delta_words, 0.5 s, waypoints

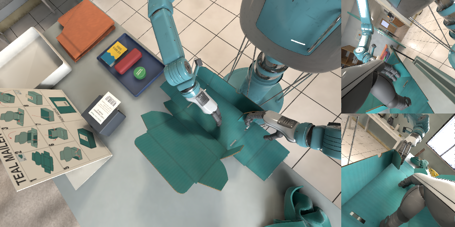R 44 648 212, 5 100 2, 68 -2 -74, 96, tips 18 -10 123, 21 106 124, 3 114 124. L 211 623 127, -31 95 -7, 66 15 -74, 60, tips 15 -9 124, 21 -84 125, 4 -84 126. Base. Camera 1463, -15 94 30, 99 15 0

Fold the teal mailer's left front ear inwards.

R right 3 down 16 away 5 tipaway 2 tipright 1 close 6t501502501i501499501m500493502 L right 35 down 3 near 18 tipnear 4 tipleft 3 close 1t500499500i500498500m500500499 B500500500
